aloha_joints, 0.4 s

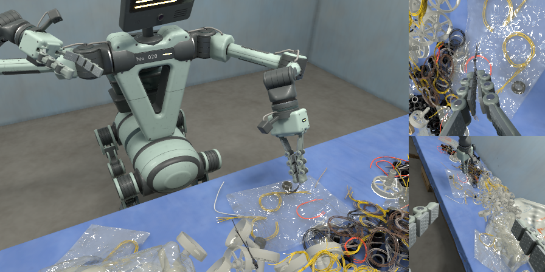R joints 95 107 -51 134 -51 54 -30, 403 -257 321, 70 60 -39, 71 -59 37, 116. L joints 87 33 -71 85 -118 86 -19, 730 156 102, 51 1 -86, -79 -39 -47, 3. Torso joints 219. Camera 1180 -331 647, -74 37 -57, 44 90 0
[1.511, 0.582, -1.239, 1.476, -2.059, 1.509, -0.337, 0.03, 1.653, 1.874, -0.892, 2.333, -0.897, 0.945, -0.519, 1.00, 0.219]

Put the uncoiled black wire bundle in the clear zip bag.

[1.507, 0.675, -1.297, 1.511, -2.231, 1.529, -0.211, 0.00, 1.653, 1.874, -0.891, 2.333, -0.898, 0.946, -0.517, 1.00, 0.219]
